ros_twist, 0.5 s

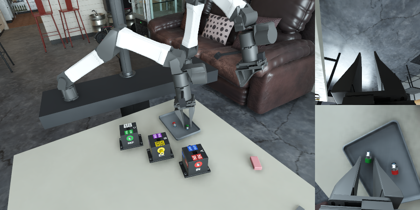R 440 98 19, 23 5 -97, -49 -86 -16, 24. L 401 375 103, 30 9 -95, -50 86 -7, 24. Camera 982 -200 522, -79 27 -55, 37 92 -8

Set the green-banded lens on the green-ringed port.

right_twist: {linear: {x: 0.004, y: -0.001, z: -0.002}, angular: {x: 0.00, y: -0.01, z: 0.00}}
right_gripper: {position: 0.002}
left_twist: {linear: {x: 0.000, y: 0.000, z: 0.000}, angular: {x: 0.00, y: 0.00, z: 0.00}}
left_gripper: {position: 0.024}
